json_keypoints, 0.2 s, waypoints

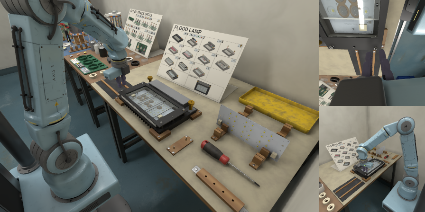R 401 183 96, 0 0 -100, -97 -24 0, 16. Base. Camera 99 -479 499, 48 63 -61, 78 -63 -3
{"arm": {"points": [400.4, 183.0, 216.0, 417.9, 187.7, 96.1, 383.3, 179.3, 96.0]}, "base": [0.0, 0.0, 0.000]}

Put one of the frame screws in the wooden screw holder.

{"arm": {"points": [399.6, 189.1, 208.0, 417.4, 192.7, 88.1, 382.5, 185.5, 88.0]}, "base": [0.0, 0.6, 0.000]}
